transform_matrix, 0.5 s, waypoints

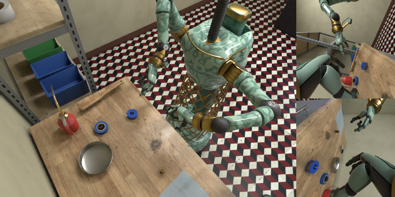R 440 -29 152, 69 -26 -67, 46 87 14, 48, tips 12 -2 104, 13 81 105, 5 36 62. L 437 180 152, 46 -34 -82, 3 93 -37, 41, tips 13 -3 97, 13 -76 99, 6 -36 63. Camera 748 444 865, -34 -46 -82, -80 60 0
right matrix: -0.553 0.463 0.692 0.440 0.410 0.875 -0.258 -0.029 -0.725 0.141 -0.674 0.152; gripper: 0.048; thumb: 0.012 -0.002 0.104; index: 0.013 0.081 0.105; middle: 0.005 0.036 0.062
left matrix: -0.886 0.035 0.463 0.437 -0.141 0.930 -0.340 0.180 -0.442 -0.367 -0.818 0.152; gripper: 0.041; thumb: 0.013 -0.003 0.097; index: 0.013 -0.076 0.099; middle: 0.006 -0.036 0.063

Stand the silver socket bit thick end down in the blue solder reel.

done
